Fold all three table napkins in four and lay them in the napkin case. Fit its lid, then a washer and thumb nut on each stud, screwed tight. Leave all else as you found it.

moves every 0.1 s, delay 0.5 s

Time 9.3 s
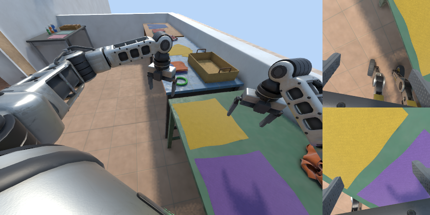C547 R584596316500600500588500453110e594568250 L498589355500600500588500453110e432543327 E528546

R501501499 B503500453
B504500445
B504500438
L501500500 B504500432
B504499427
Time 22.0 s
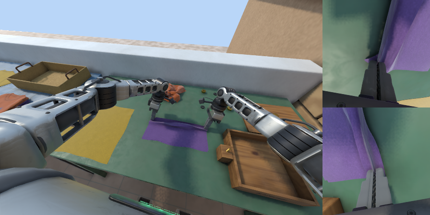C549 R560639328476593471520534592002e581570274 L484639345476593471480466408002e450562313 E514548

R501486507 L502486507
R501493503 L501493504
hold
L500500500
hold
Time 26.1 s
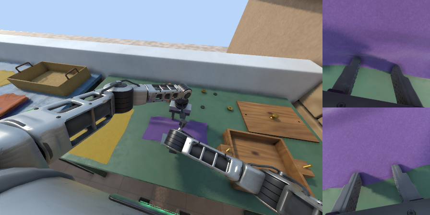C549 R514640306510593536597500474050e573595254 L523641343499600497404500528050e464563310 E514548

hold
R500503499500500500493 L500501500500500500493
hold
R500503499499500500493 L499501500500500500493
hold
R501503500499500500493 L500501501500500500493
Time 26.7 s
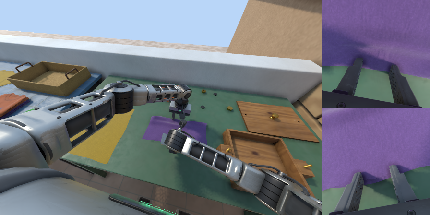C549 R514640306510593537597500474043e573595254 L523641343499600497404500528043e464563310 E514548

hold
R501503500499500500493 L500501500500500501493
hold
R501503499500500500494 L499501500500500500494
hold
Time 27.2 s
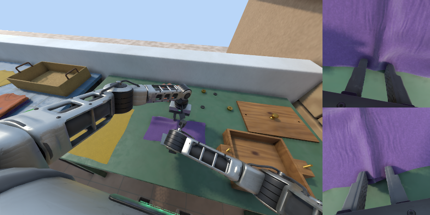C549 R514640306510593537597500474022e573595254 L523641343500600497404500528023e464563310 E514548

R500503499499500500497 L500501500499500500496
hold
R501503500499500500497
L500501501500500500496
hold
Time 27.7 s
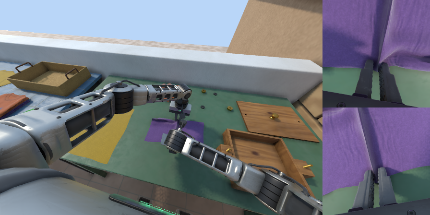C549 R514640306510592537597500474009e573595253 L523641343499600497404500528012e464563310 E514548

hold
hold
R500495499 L500493500
R500484499 L500483500e493488507
R500466501e502492512 L500466501
R500452500e501488516 L500453500
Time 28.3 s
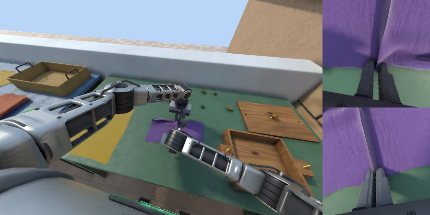C549 R514640306510593537597500474003e573595254 L523641343499600496404500528009e465563310 E514548

R500445500e497487518 L500445500
R500443500e494485522 L500442500
R500442500500500500500e500471533 L500441500
R500442500e510448544 L500442500
R500442500e513433545 L500442501
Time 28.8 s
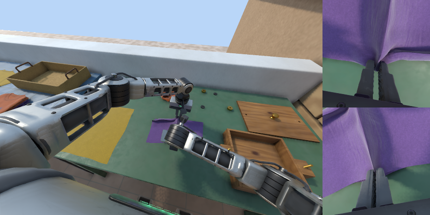C549 R514626306509593536597500474003e573592258 L523627343499600497404500528009e460555313 E514548

R500443500e509431536 L500443501500500500495
R500444499e506437525 L500445500
R500448499e503444517 L500449499
R500462499e501455510 L501462500
R499476500e501469505 L501476501
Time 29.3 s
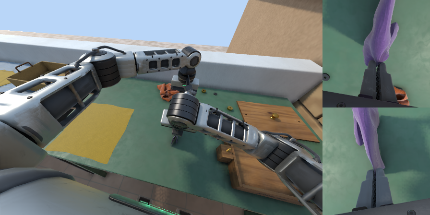C549 R514594306509592537597500474003e576570277 L523595343499600497404500528003e456539317 E514548

R500489501e502485501 L500489500
R500497500 L500497500
hold
hold
hold
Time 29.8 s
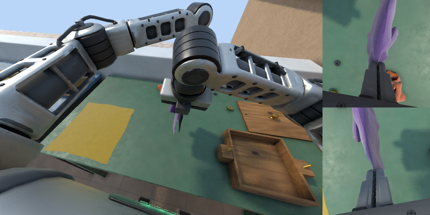C549 R514570306510593537597500474003e577543285 L523571343499600497404500528002e458527317 E514548

hold
hold
hold
hold
hold
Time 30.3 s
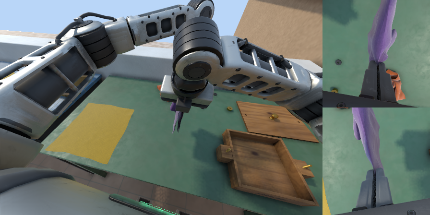C549 R514571306509593536597500474003e578542285 L523572343499600497404500528002e457527317 E514548

hold
hold
hold
hold
hold
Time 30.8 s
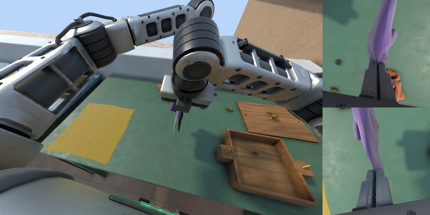C549 R514571306509593536597500474003e578542285 L523572343499600497404500528002e457527317 E514548

hold
hold
hold
hold
hold
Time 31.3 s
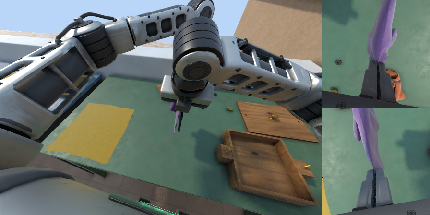C549 R514571306509593536597500474003e578543285 L523572343499600497404500528002e457527317 E514548

hold
hold
hold
B498500492
B493500476
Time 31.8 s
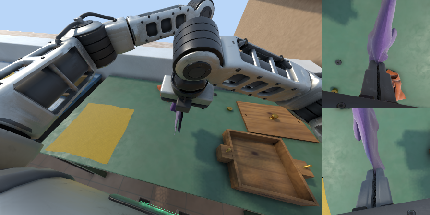C549 R514571306509593536597500474003e578543285 L523572343499600497404500528002e457527317 E514548

R501500499 B488500458
B484501445
L502500499 B482501438
B482501438
B485501444
B488501455
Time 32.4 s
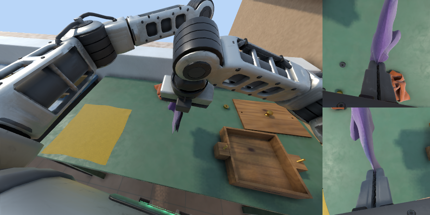C549 R514571306510593536597500474003e578542285 L523572343499600496404500528002e458527317 E514548

L499500501 B492500471
L498500501 B497500489
hold
R499500501
hold
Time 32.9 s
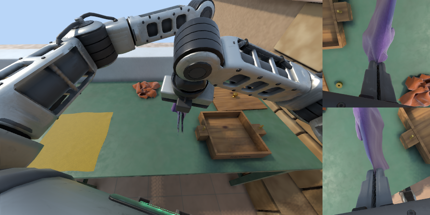C549 R514571306509593537597500475003e578543285 L523572343499600497404500528002e458528317 E514548

hold
hold
hold
hold
hold
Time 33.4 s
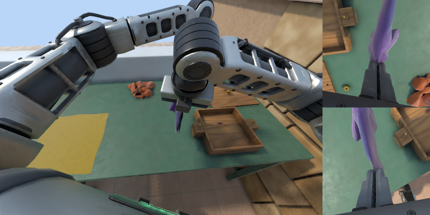C549 R514571306509593536597500475003e578543285 L523572343499600497404500528002e457528317 E514548

hold
hold
hold
hold
hold
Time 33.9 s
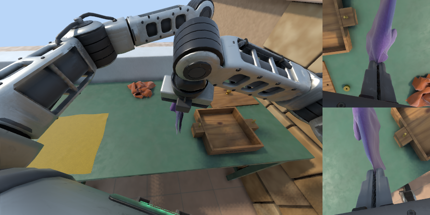C549 R514571306509593536597500475003e578543285 L523572343499600497404500528002e457528317 E514548

hold
hold
E492500
E471500
E447500
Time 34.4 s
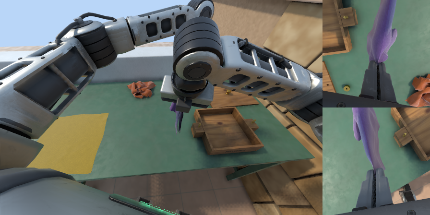C549 R514571306509593536597500475003e578543285 L523572343499600497404500528002e457528317 E514548

E435500
E446500
hold
hold
hold
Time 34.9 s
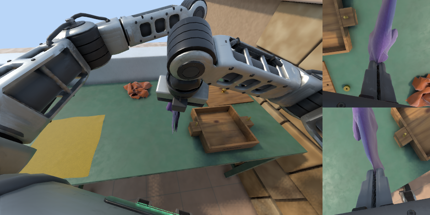C549 R506571307506593537599500484003e572543293 L511572345500600497402500518002e449528312 E509548

hold
hold
hold
hold
hold
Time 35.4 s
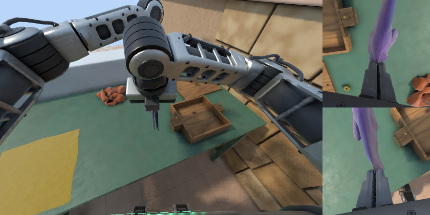C549 R491571308499593538600500503003e558543306 L489572345500600496400500500002e434528302 E498548

R501500501
R505500504499496499500e510492500 L503500501500496499500
R510500510498492498500e519484499 L506500502499491498500
R520500519497485496500e534475496 L512500503498484497500
R528500528496478494500 L517500504497478496500
R535500534495472493500 L520500506496473494500
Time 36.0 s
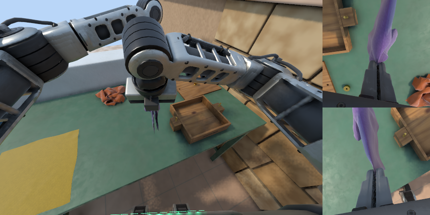C549 R491571308499593538600500503003e558543306 L489572345500600496400500500002e434528302 E498548

R538501537495469492500 L522500507495469493500
R540501538495469491500 L522499508495468494500
R540500537495468491500 L522499508496468494500
R540500538495468491500 L522499508496467494500
R540500538495468491500e514486493 L522500508496467493500e506502499
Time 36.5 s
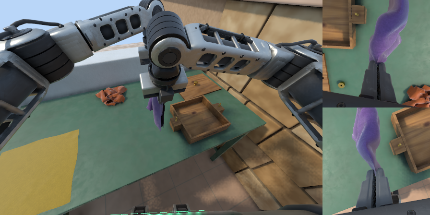C549 R501571317496595532595494530003e576535302 L495572347507600494404505472002e439529302 E498548

R541501538495468491500e509484495 L522500508496468493500e507500500
R541500538495468491500e501492499 L522499509496468494500
R541500538495467491500 L522498509496468494500
R541500538495467491500 L521499509496468494500
R540501538496468491500 L521500509495468493500
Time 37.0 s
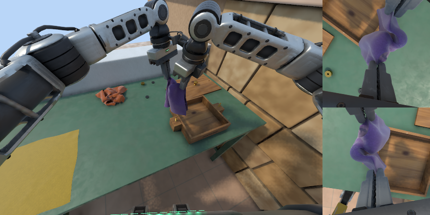C549 R523572338497598518560487579003e589533297 L507571351523597495439510421002e446530302 E498548

R539502538496469491500 L520501510496468493500
R534508532496473492500 L517508508497473495500
R526517525497479493500 L513517506497479496500
R515530515498486495500 L508529504498487497500
R506540507 L504538501499494499500e500516500
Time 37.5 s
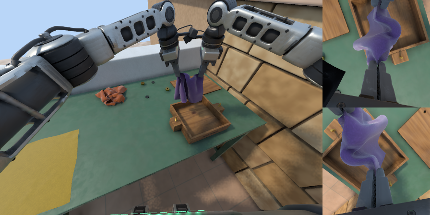C549 R546571359504600508503492600003e586529298 L519571356535594505496507400002e451531302 E498548

R503544502500498499500 L501543499
R503545497501499499500 L501544496
R504543491502499500500 L502543490501500501500
R507540485502500500500 L504540484502500501500
R509536477503500501500 L507537478503500501500
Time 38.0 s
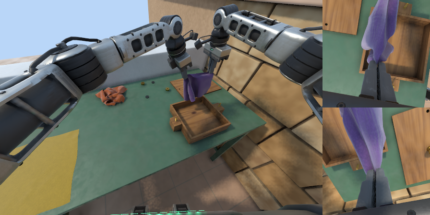C549 R560581372512599504465500594003e577533302 L526581359539591514535500406002e453537302 E498548

R511535472505500501500 L509535473504500502500
R512534469505500502500 L510533469505500503500
R513533468505500502500e533510474 L510533468505501503500e498511497
R513532469505500502500 L510533468505501502500e501511497
R512532469505501502500 L510533469505500502500e505513496
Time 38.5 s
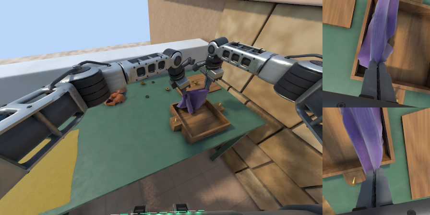C549 R563604368512599507464498593003e587545297 L529603354538591517536502407002e451549300 E498548

R512531470505501502500 L510531470505500503500
R511528473506500502500 L509527473506500503500
R508522479506500502500 L506523478506500503500
R506516485505500502500 L504517484505500502500
R504511490504500501500 L502511491504500502500
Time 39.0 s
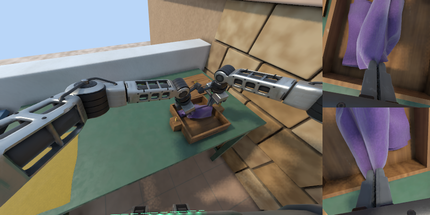C549 R569622351508598516464488592003e604551283 L535621338535590525536512407002e451556299 E498548

R502506494 L500507495
R502503497501500500500
L499501500501500501500
hold
hold
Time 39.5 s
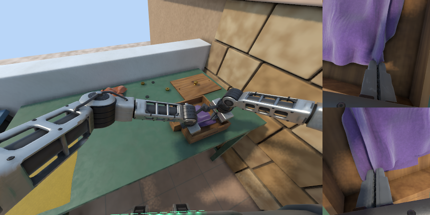C549 R573634340504597526465477591003e612554272 L540634326532589534536522409002e455562296 E498548

hold
R501503499499501499515 L499500500500500501516
hold
R501502498
hold
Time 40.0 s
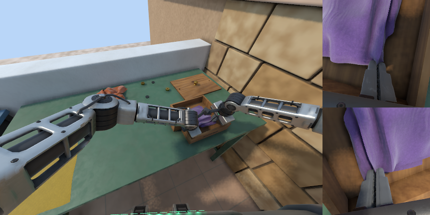C549 R574635339503596528465475590003e613554271 L540635325531588536536524410002e456563295 E498548

hold
R501504496498500499500 L500499499498500499500
R502503494496500498500 L501499497496500499500
R503503489491500497500 L504499492492501497500
R504501487487500496500 L506498487487501495500
R504491487487500495500 L505492487487500495500
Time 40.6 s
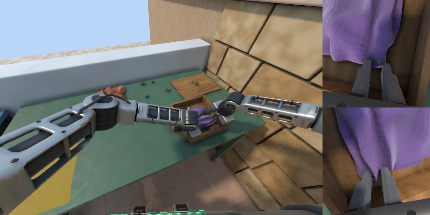C549 R574634340504596528465475590017e613554272 L540635325530588536536524410018e456563295 E498548

R503482489489500495500 L504483489489500496500
R502470493493500497500 L502471493493500497500e493486507
R500462498 L501462498
R500466500 L500466500
R500477500 L500477500
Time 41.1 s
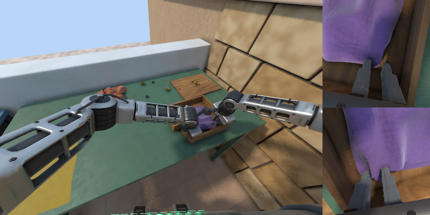C549 R576635335509599513464491593018e611553274 L541634321535591522536509407018e454563296 E498548

R500489500 L500489500
hold
hold
R500500500
L500500500
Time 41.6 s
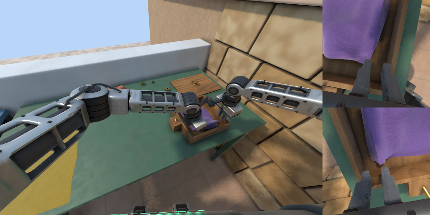C549 R576619332513599505464500593018e613547274 L542618319538591515536500407018e451556299 E498548

R500496500e500496501 L500496500
R500491500e502493499 L500491500
R500485500 L500485500
R500482500 L500482499
R500484500 L500484500
R500489500 L500489500
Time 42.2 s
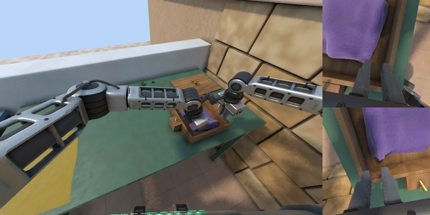C549 R576617332513599505464500593018e613546274 L542616319538591515536500407018e451555299 E498548

R500495500 L500495500
R500498500
hold
hold
B500500501
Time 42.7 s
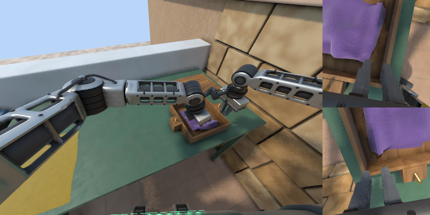C549 R576609332513599505464500593018e614544273 L542608319538591515536500407018e450551300 E498548

B495500509
B487500523
L499499499 B478499538
R499499499 L498499499 B471499551
R499500500 B465498561
B462498567
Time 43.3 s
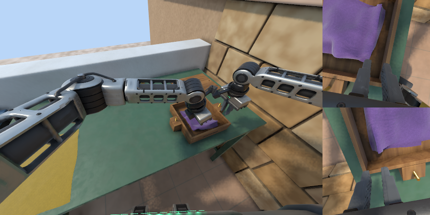C549 R576608332513599505464500593018e613543274 L542607319538591515536500407018e450551299 E498548

B461497569
R500500500 L500500500 B463498566
B467498558
B474499547
R501500500 B482499534
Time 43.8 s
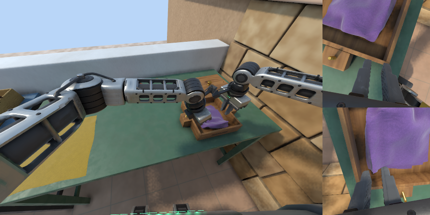C549 R576608332513599505464500593018e612543274 L542607319538591515536500407018e448551296 E498548

B490499518
R502501501 L501501501 B501500506
R502501500 L502500500 B514500502
B528500504
B540500507
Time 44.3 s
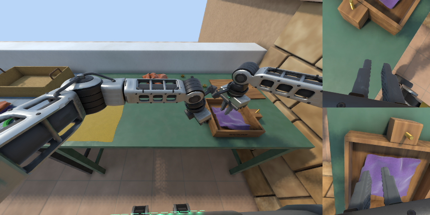C549 R576608333513599505464500593018e613544275 L542607319538591515536500407018e449551299 E498548

B550501509
B557501510
B560501511
B559500511
B554500511
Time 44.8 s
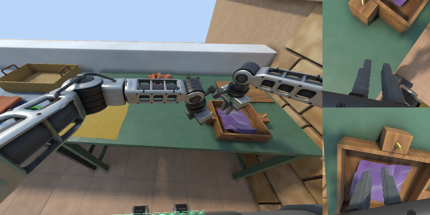C548 R576608333513599506464500593018e613544277 L542607319538591515536500407018e450551303 E498548

B547501509
R500499499 B537501507
B524500504
B510500502
hold
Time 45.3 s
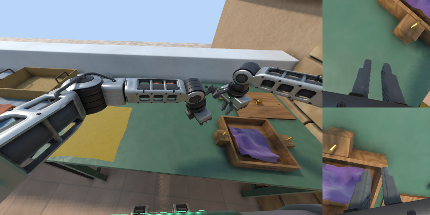C549 R576608332513599505464500593018e613543276 L542607319538591515536500407018e450551302 E498548

hold
hold
L500501501
hold
hold
